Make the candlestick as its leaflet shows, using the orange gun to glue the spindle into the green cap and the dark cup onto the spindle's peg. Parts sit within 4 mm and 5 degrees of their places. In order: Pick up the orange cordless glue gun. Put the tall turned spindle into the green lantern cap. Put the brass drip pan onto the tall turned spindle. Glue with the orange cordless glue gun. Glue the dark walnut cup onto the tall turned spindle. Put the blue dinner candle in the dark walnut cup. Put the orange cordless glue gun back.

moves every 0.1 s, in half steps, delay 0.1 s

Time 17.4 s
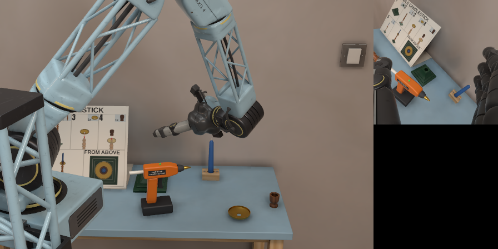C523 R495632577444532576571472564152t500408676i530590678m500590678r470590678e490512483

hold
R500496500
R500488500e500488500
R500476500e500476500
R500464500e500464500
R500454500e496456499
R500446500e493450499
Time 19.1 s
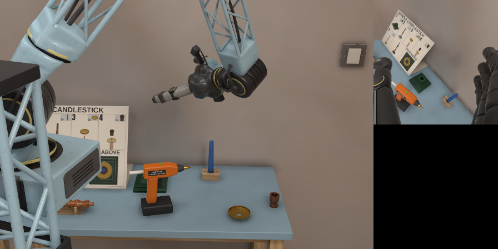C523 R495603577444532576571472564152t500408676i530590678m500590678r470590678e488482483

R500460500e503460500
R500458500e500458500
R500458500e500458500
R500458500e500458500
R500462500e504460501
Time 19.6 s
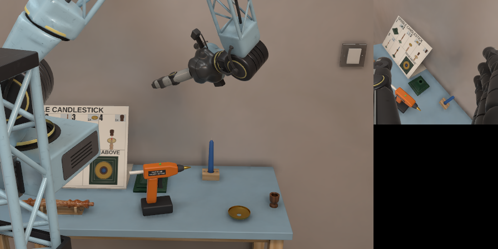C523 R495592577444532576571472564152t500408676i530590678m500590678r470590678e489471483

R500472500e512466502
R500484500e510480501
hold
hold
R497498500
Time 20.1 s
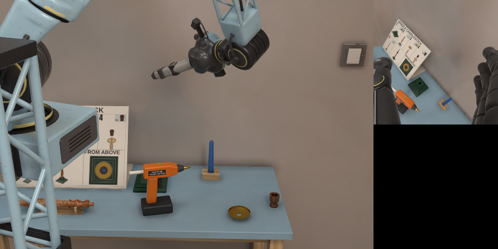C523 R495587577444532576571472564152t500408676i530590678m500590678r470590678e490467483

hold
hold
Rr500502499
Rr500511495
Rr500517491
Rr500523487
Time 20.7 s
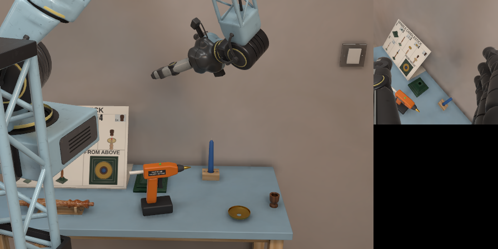C523 R495587577444532576571472564152t500408676i530590678m500590678r470596676e490467483

Rr500521487
Rr500519487
Rr500512491
hold
hold
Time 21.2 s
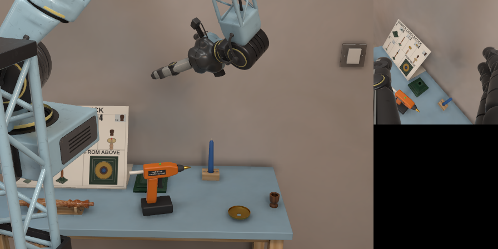C523 R495587577444532576571472564152t500407676i530590678m500590678r470624658e490467483

hold
R498502499
R496508499496500502500
R493514499492500501500
R493518499487500503500
R490524497486500504500
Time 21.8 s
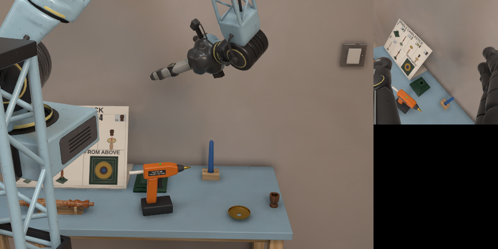C523 R494589577443534575571475565152t500407676i530590678m500590678r470623658e490467484

R487530497483500504500e503504505
R483536496480498502500e502504507
R482540493477500502500e501502511
R481544492473500504500e500502518
R482550490471502504500e500502518
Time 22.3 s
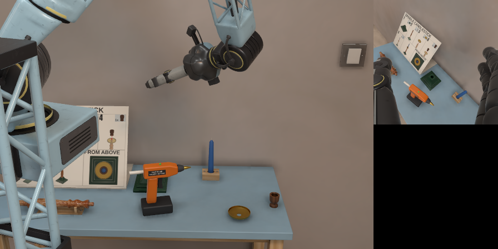C523 R490598576442544569572489568152t500407676i530590678m500590678r470623658e491468487

R482554487470502501500e499502520
R480556486469502500500e498502522
R482556485466504500500e498502524
R484558484464506499500e497502526
R487560481464506496500e495502527
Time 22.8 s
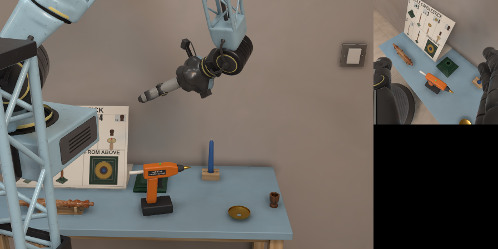C523 R486613572442560556574510567152t500407676i530590678m500590678r470623658e492470492

R488562480464506493500e496502530
R490560478462508492500e494502532
R493560481464510490500e494502532
R495558481466512487500e493504533
R500556482468512486500e492502535
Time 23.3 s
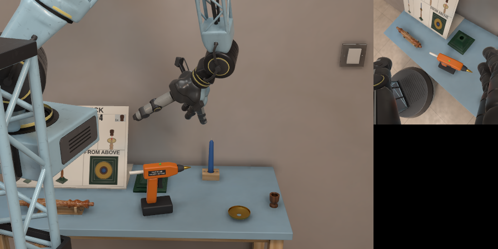C523 R484629566449577538580525555152t500407676i530590678m500590678r470623658e492471500

R504554483469514484500e490502536
R507552485471516481500e489504538
R509548489475516479500e489502538
R511544493478516479500e489504538
R514540499481516479500e488504539
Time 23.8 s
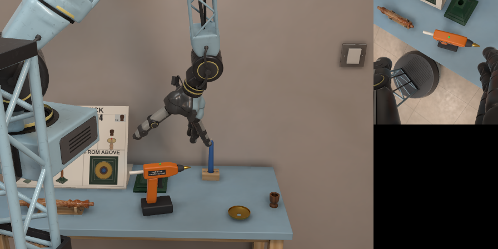C523 R486643562465591524590525537152t500407676i530590678m500590678r470623658e491473508

R516536503485518477500e485504540
R515532507488518477500e485504540
R513528513492518478500e485504540
R512524520497518479500e485504540
R511518525501518480500e484504538
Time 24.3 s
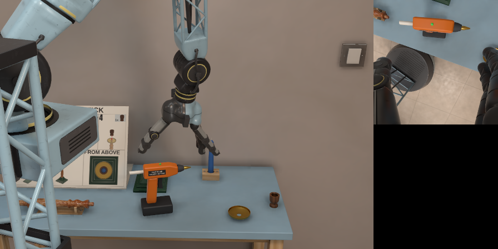C523 R490652564486597518597511520152t500407676i530590678m500590678r470623658e488475518

R508516528505516481500e485504537
R506512531507516482500e483506536
R501510533508516484500e485506534
R498506537513514487500e485506534
R494502542516514490500e486506532
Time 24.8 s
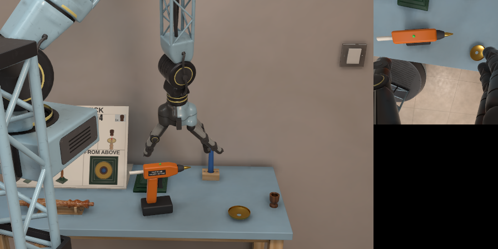C523 R492655572503597524600495505152t500407676i530590678m500590678r470623658e485477526

R490500544516514493500e486508530
R488500542516514493500e484508528
R484498541517510496500e485506527
R482494540517510499500e487506525
R481494539518508500500e489506522
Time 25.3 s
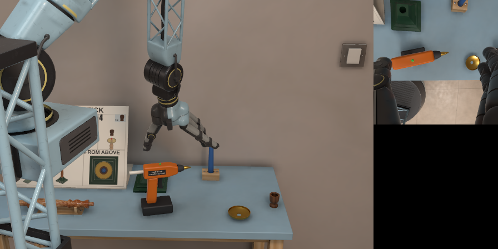C523 R489655583511593536599490493152t500407676i530590678m500590678r470623658e481478534

R478494536517508501500e490506521
R477494533516506503500e490506518
R477492530516506503500e490504518
R478494526515506504500e492506516
R479492525512504505500e494504513
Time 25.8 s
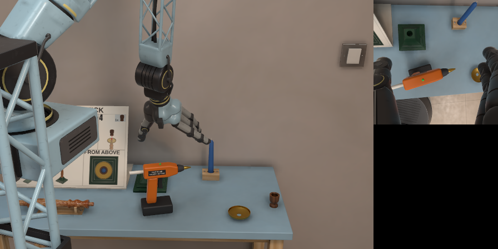C523 R484653592513587548599494486152t500407676i530590678m500590678r470623658e478480539

R481494523512502505500e495504512
R482494519510502503500e495504509
R484494516507502504500e495504506
R488494511506502502500e496502505
R491496508506502502500e498502506
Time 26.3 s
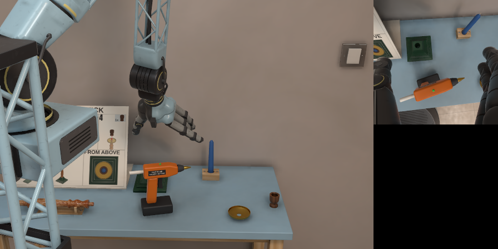C523 R479652597511583555599499483152t500407676i530590678m500590678r470623658e476480541

Re499502504
R497500503
R500500500
hold
hold
R501502496502500501500t500501500i500499500m500499500
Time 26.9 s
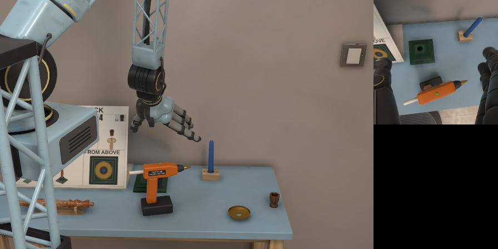C523 R479651598510582556598500482152t500407676i530590678m500590678r470623658e476481542

R502504491504498501500t500504500i500496500m500496500
R505508481507496501500t500508500i500492500m500492500
R507514472510496501500t500510500i500490500m500490500
R511520462514494502500t500511500i500490500m500490500
R513524453518492500500t500509499i500490499m500490499
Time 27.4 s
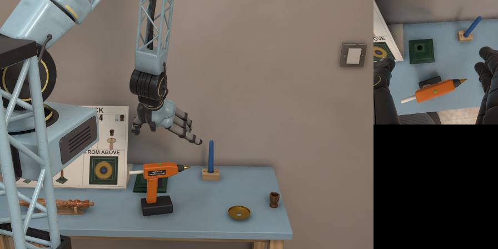C523 R479653594509579561599501484141t500416676i530580679m500580679r470623658e485486538

R511530447520490501500t500507499i500490499m500490499
R508532444522490502500t500506500i500489500m500489500
R504534446524490502500t500506500i500489500m500489500e590584461
R497534445524490502500t500507500i500489500m500489500e586590460
R488536449524490502500t500508500i500489500m500489500
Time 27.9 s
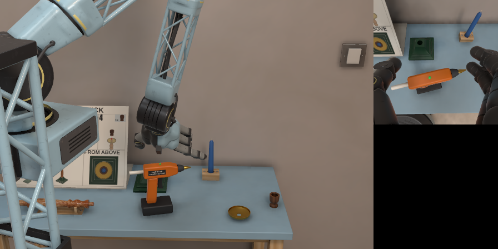C523 R481661581502566575600504494114t500427676i530564678m500564678r470623658e507504529

R484538450524492502500t500509500i500489500m500489500
R481542451524492502500t500509500i500489500m500489500
R482548453523492501500t500509500i500495500m500495500
R482554456524492499500t500510500i500495500m500495500
R484558460524494499500t500510500i500498500m500498500
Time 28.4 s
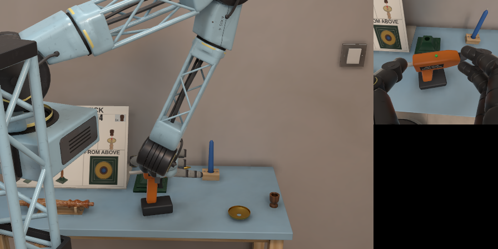C523 R477670569496550587600505502089t500438676i530551678m500551678r470623658e525533518

R488562461524494499500t500505500i500499500m500499500
R493566465523494501500t500504500i500494500m500494500r500500499
R496568468523494501500t500500499i500499500m500499500r500501499
R498568475523494501500t500503500
R500564484523494498500i500499500m500499500
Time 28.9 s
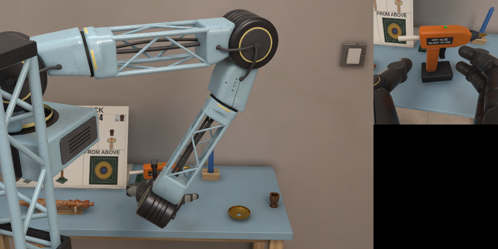C523 R474686561491531595600503508078t500445676i530547678m500547678r470621660e532565507

R500556497521494500500t500510499i500493499m500493499r500500499
R498544512518496500500t500502500i500501500m500501500r500503497
R496532520516496500500t500501500r500504496
R497518526511496499500r500505496
R498510527507498498500t500499500r500505496
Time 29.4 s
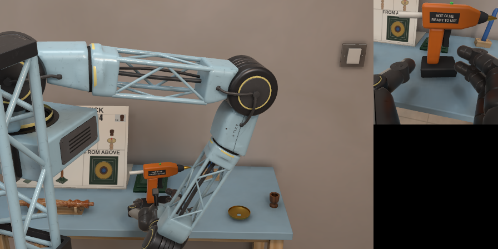C523 R474698562487514598599501513074t500450676i530547678m500547678r470621661e531584504

R496504523503500500500r500504496
R496502515r500502498
hold
Rr500503497
hold
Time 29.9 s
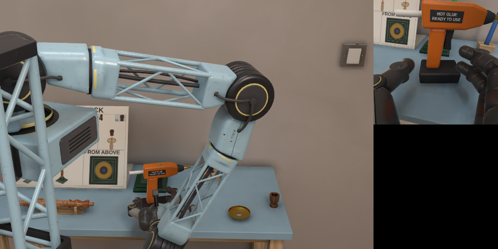C523 R473698566486512598599501514075t500449676i530548678m500548678r470622659e531585505

hold
R498498509t500503500i500498500m500498500r500502498
R496498517t500504500i500497500m500497500
R496500530t500501500i500499500m500499500
R494500539500502500500t500502500i500498500m500498500
R492500543t500501500i500499500m500499500r500505496
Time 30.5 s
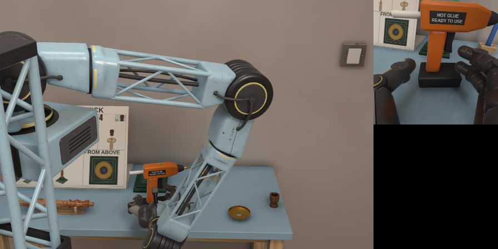C523 R472698572487512598599501513071t500451676i530546678m500546678r470621660e530585508

R492502543
R496504533r500503497
R498502522
hold
hold
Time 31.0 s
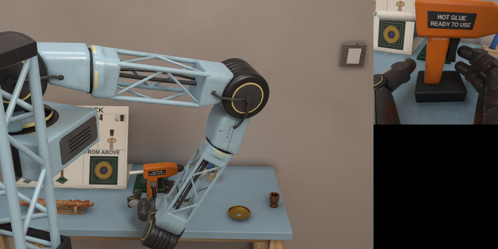C523 R471699579487512598599501513070t500452676i530546678m500546678r470625657e529586512

hold
Rt500503500i500497500m500497500
Rt500505500i500495500m500495500
Rt500505500i500495500m500495500
Rt500505500i500495500m500495500
Rt500505500i500501500m500495500
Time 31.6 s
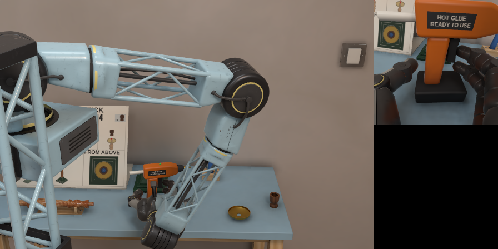C523 R471699579487512598599501513061t500456676i530542678m500541678r470625657e529586512

Rt500505500i500501500m500495500
Rt500505500m500495500
Rt500505500m500495500
Rt500505500m500495500
Rt500506500m500495500
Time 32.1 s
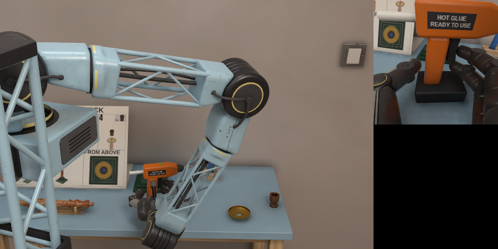C523 R471699579487512598599501513049t500462676i530543678m500535678r470625657e529586512

Rt500506500m500495500
Rt500506500m500495500
Rt500506500m500495500
Rt500506500m500495500
Rt500501500m500495500
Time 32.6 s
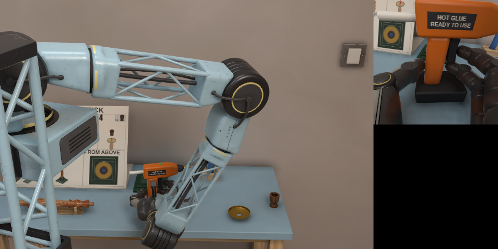C523 R471699579487512598599501513034t500470676i530543678m500527678r470625657e529586512

Rm500495500
Rm500495500
Rm500495500
Rt500503499m500499500
Rt500506499i500497500m500498499r500497502
Rt500509497i500494499m500496498r500493506
Rt500509497i500493499m500494498r500493506
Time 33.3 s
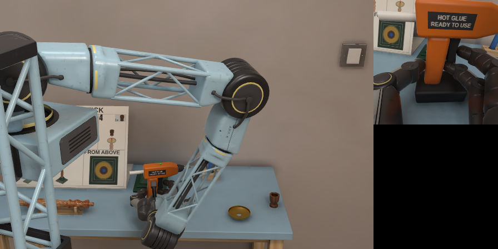C523 R471699579487512598599501513029t500470676i530543678m500522678r470623658e529586512

Rt500509497m500493498r500492506
R500500500r500492506
Rt500508498r500492506
Rr500492505
Ri500497500r500492505
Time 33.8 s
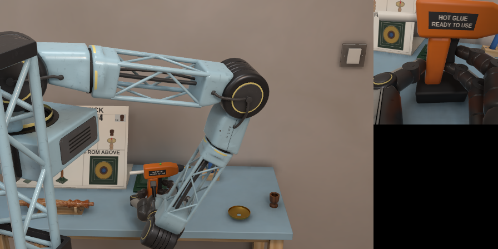C523 R471699579487512598599501513027t500472676i530541678m500522678r470612667e529586512

R500494500r500492505
R500482500t500507498r500492505
R499466502497498503500r500492504
R497452503494494510500m500493498r500494503
R494448508490490521500t500506499r500495502
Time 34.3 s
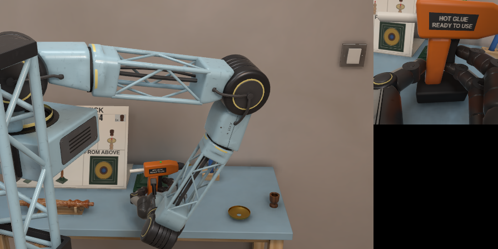C523 R471695579486513598599503514027t500472676i530541678m500523678r470599674e530579513

R488452514488488527500r500496502
R482460521487486531500
R478466526486486532500i500497499
R476472529486486532500
R473476529486486530500
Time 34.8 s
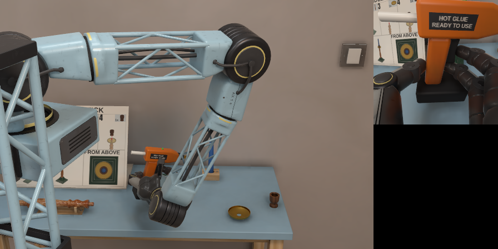C523 R467684584471519594593530522027t500472676i530541678m500523678r470595676e528562520

R471478528486484530500
R470478527486486530500
R471478525486486532500
R468478526486486532500
R467476527486486530500
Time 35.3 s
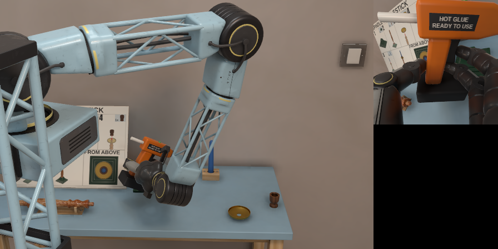C523 R460680590456521587579555527027t500472676i530541678m500523678r470594677e525555527

R464474527486486530500
R464476527484486531500
R467480527484488531500
R469488524484488531500
R473500519486488530500
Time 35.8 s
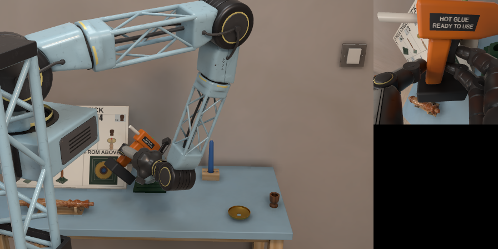C523 R450674597439517578554580525027t500473676i530541678m500524679r470594677e519550537

R482512516488488527500
R491520511492490522500
R497524503493494515500
R500524500
R498518499
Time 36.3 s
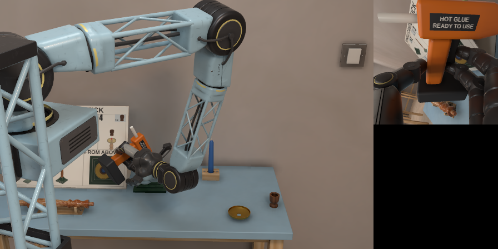C523 R447678600430511571535591520027t500473676i530542678m500524679r470594677e517558542

hold
hold
hold
hold
R502502501498498499500
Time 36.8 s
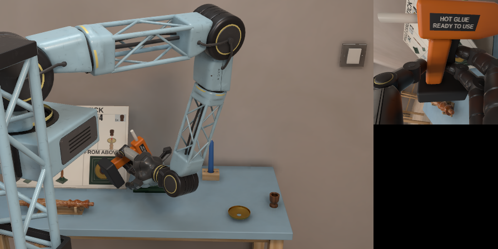C523 R446680600430511571536591520028t500473676i530542678m500524679r470594677e517559542

R503504503496496499500
R503506503496496499500
R502506501
R500506500500498500500
hold
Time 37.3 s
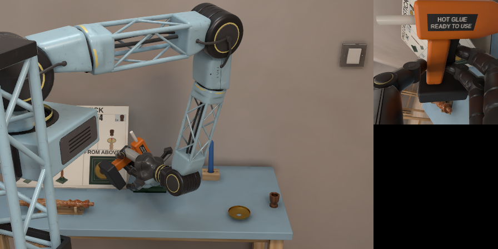C523 R447682600429513569536592519027t500473676i530541678m500524679r470594677e515559544

hold
hold
R501498496
R504498493
R505498491
R505498491
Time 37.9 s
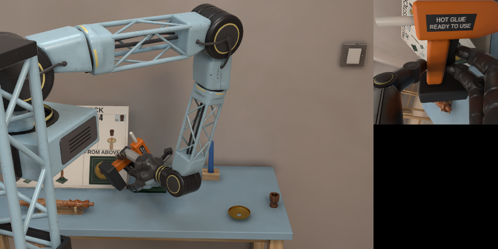C523 R447682600428513569536591519027t500473676i530541678m500524679r470594677e516559544

R502498494
hold
hold
Ri500496500m500489496r500502499
Rt500511496i500492499m500485494r500504498
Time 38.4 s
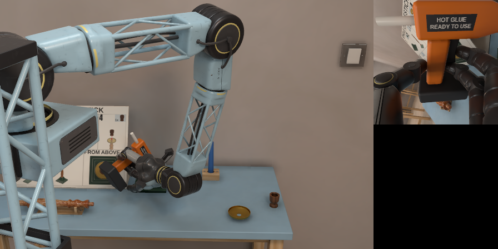C523 R447682598428513569535591519027t500473676i530541678m500524679r470594677e516559543

Rt500514495i500489499m500482493r500503499
Rr500501500
Rt500515495i500491499m500481493r500498501
Ri500493499m500480493
R500498503i500494499r500499500
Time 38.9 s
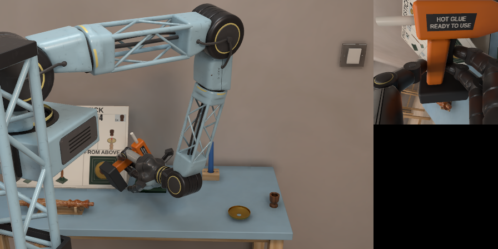C523 R448682598428513569535592519026t500474675i530536678m500524678r470596676e516559543

R502498507r500499500
R502498510
R501498508
R498498509
R496498507
